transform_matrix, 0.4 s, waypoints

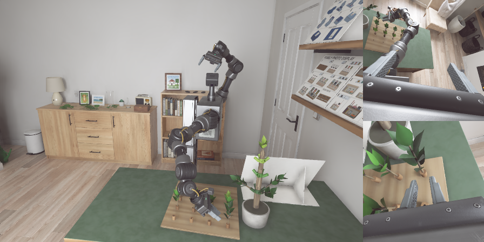R 185 -828 878, 72 13 -68, 14 -99 -4, 26. L 30 -177 1532, -32 -74 -59, -93 13 35, 110. Base. Camera 211 -1751 1627, -21 93 -29, 97 23 1
right matrix: 0.680 0.135 0.720 0.185 0.061 -0.990 0.128 -0.828 0.730 -0.043 -0.682 0.878; gripper: 0.026
left matrix: 0.184 -0.928 -0.324 0.030 -0.663 0.126 -0.738 -0.177 0.726 0.350 -0.592 1.532; gripper: 0.110
base: 0.000 0.000 0.000

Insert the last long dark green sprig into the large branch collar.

right matrix: 0.672 0.201 0.712 0.230 0.140 -0.980 0.145 -0.818 0.727 0.002 -0.687 0.851
left matrix: 0.183 -0.928 -0.324 0.029 -0.663 0.127 -0.738 -0.176 0.726 0.350 -0.592 1.533
